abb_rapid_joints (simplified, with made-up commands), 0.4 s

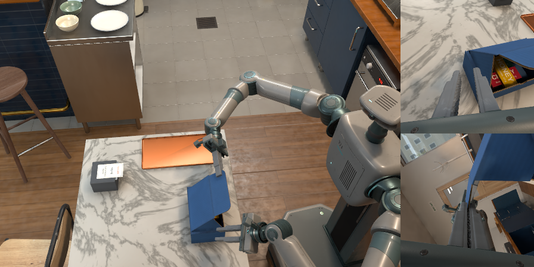R joints 69 58 -76 106 -11 35 33, 604 -105 207, 15 99 0, -56 8 -83, 2. L joints 78 48 -72 123 -123 63 61, 663 120 152, 62 -44 -65, -38 -89 24, 24. Torso joints 623. Base. Camera 870 715 1439, -15 -64 -75, -97 23 -1
T_ROB_R: MoveAbsJ [68.5,57.8,-75.7,106.2,-11.1,34.5,33.0], v10, fine, tool0;
T_ROB_R: g_MoveTo 1.9;
T_ROB_L: MoveAbsJ [78.3,48.4,-72.4,123.1,-123.5,62.9,60.9], v10, fine, tool0;
T_ROB_L: g_MoveTo 23.9;
Set_torso [622.7];
Set_base [0.0,0.0,0.0];

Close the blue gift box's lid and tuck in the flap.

T_ROB_R: MoveAbsJ [62.5,57.3,-70.0,106.8,-16.3,34.7,15.5], v60, fine, tool0;
T_ROB_R: g_MoveTo 0.0;
T_ROB_L: MoveAbsJ [77.6,47.4,-69.4,99.1,-84.4,51.2,19.9], v300, fine, tool0;
T_ROB_L: g_MoveTo 65.2;
Set_torso [621.7];
Set_base [0.0,0.1,0.0];
